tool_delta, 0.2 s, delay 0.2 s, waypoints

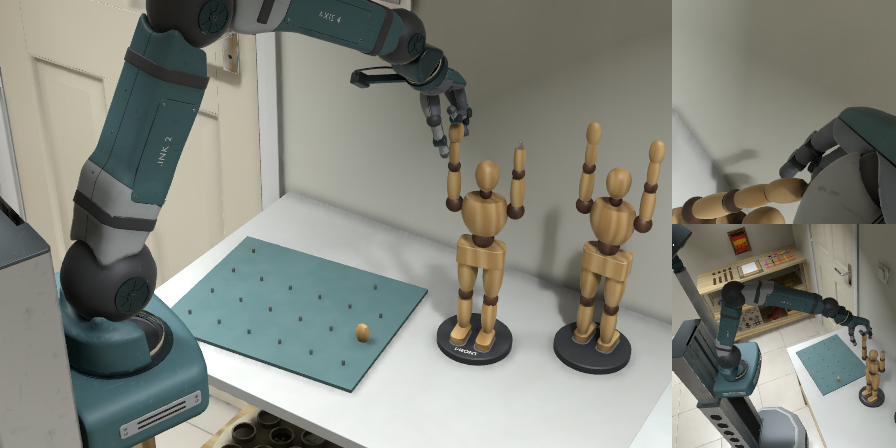R 182 806 1506, 26 96 -12, 49 -2 87, 37, tips 15 11 124, 15 83 126, 6 43 71. Camera 1194, 0 54 84, 100 0 0

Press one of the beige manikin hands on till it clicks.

R504499522503500498499t500499500i500500499m500501506
